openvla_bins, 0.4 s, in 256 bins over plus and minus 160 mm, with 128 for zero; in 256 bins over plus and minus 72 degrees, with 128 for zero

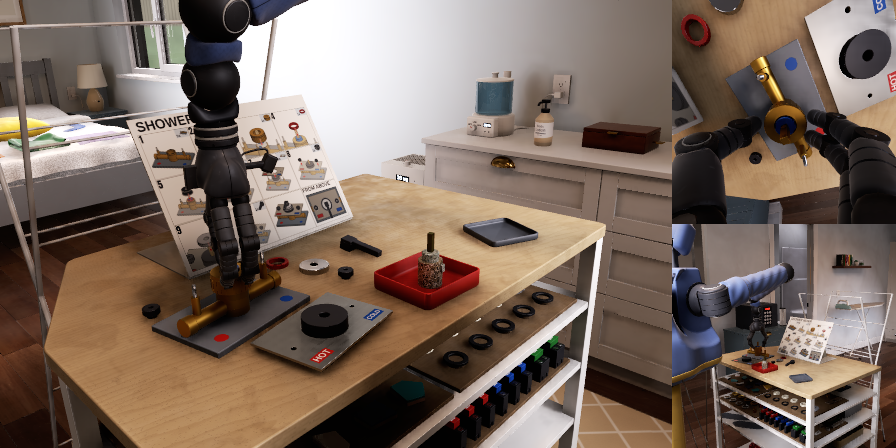R -158 57 856, 3 94 34, 42 29 -86, 58, tips 0 -41 177, 15 40 178, -15 40 178. Camera 420, -4 -94 -33

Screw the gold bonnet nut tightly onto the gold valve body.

127 128 127 125 54 102 98 128 128 128 128 128 128 128 128 128
